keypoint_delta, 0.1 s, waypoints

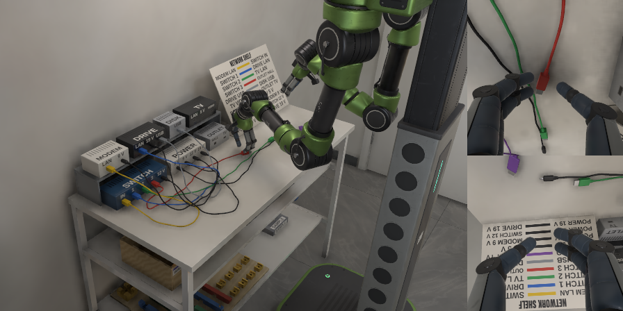R 249 794 1851, -36 90 26, -58 0 -82, 25, tips 0 -21 146, 12 20 146, -12 21 147. L 66 945 1651, 6 100 5, -64 0 77, 31, tips 0 25 146, 12 -23 146, -12 -23 147. Base. Camera 1764, 2 51 86, 100 -3 0

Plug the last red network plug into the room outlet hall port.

R500499501504500502499500494t500500500i500501500m500500500 L502524500497500503503500497t500500500i500500500m500500500 B500500500
